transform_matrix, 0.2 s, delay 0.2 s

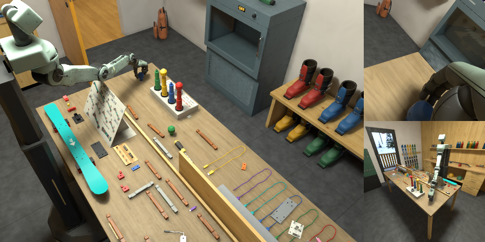R 762 409 875, 0 0 -100, 93 36 0, 53, tips 20 20 149, 30 93 150, 8 91 150, -13 49 79. Base. Camera -78 -1358 2298, 40 58 -71, 82 -57 0
matrix: -0.359 0.934 -0.004 0.762 0.934 0.359 0.000 0.409 0.001 -0.004 -1.000 0.875; gripper: 0.053; thumb: 0.020 0.020 0.149; index: 0.030 0.093 0.150; middle: 0.008 0.091 0.150; ring: -0.013 0.049 0.079
base: 0.000 0.000 0.000

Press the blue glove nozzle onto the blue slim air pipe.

matrix: -0.358 0.934 -0.001 0.762 0.934 0.358 0.001 0.409 0.001 0.000 -1.000 0.872; gripper: 0.039; thumb: 0.020 0.026 0.149; index: 0.030 0.084 0.150; middle: 0.008 0.081 0.150; ring: -0.013 0.048 0.079
